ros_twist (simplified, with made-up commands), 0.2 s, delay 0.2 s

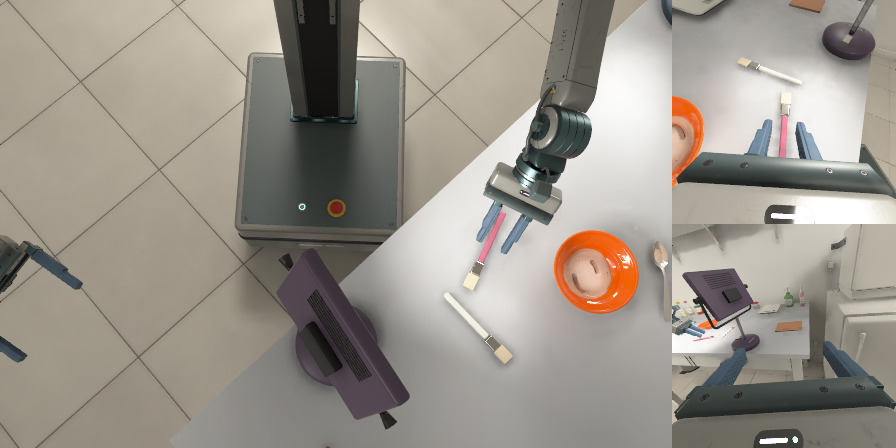R 535 -340 194, 53 83 -18, 83 -55 -6, 110. L 368 319 38, 66 -30 -69, -42 -91 0, 34. Camera 578 66 1030, -22 -1 -97, -4 100 0

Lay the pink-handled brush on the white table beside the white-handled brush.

right_twist: {linear: {x: 0.000, y: 0.000, z: 0.000}, angular: {x: 0.00, y: 0.00, z: 0.00}}
right_gripper: {position: 0.110}
left_twist: {linear: {x: -0.001, y: -0.001, z: -0.015}, angular: {x: 0.00, y: 0.00, z: 0.00}}
left_gripper: {position: 0.034}
